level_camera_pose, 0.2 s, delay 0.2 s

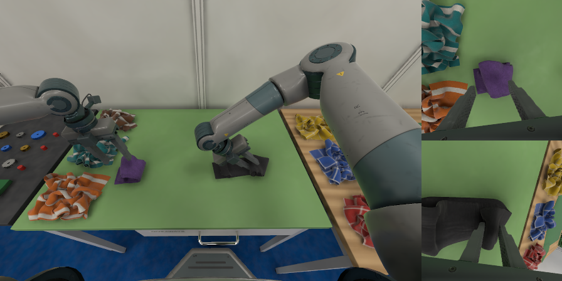R 167 533 350, 69 72 9, 71 -70 10, 30. L -340 467 330, 8 100 2, 99 -8 14, 70. Base. Head 0 48. Camera 1372, 0 75 67, 100 0 0
R542633338569572509571430510030 L415617333508600502599492514070 B500500500 E500500

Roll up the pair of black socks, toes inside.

R541631337568573509572432510030 L415617333508600501599492514070
